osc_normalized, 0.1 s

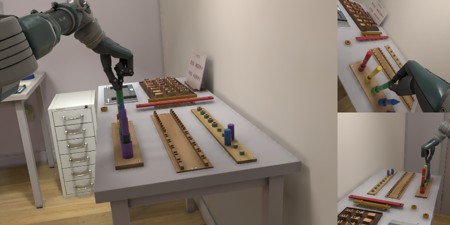R 420 -45 976, 1 0 -100, 84 54 1, 0, tips 15 39 125, 17 50 125, 6 44 72, -10 40 64, -21 39 58. Base. Camera 526 -985 1177, 3 95 -30, 100 -5 -7

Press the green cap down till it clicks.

[0.080, -0.020, 0.037, 0.007, 0.004, -0.001, 0.76, 0.000, -0.031, -0.007, 0.000, 0.015, -0.012, 0.000, 0.000, 0.000, 0.000, 0.000, 0.000, 0.000, 0.000, 0.000, 0.000, 0.000, 0.000]
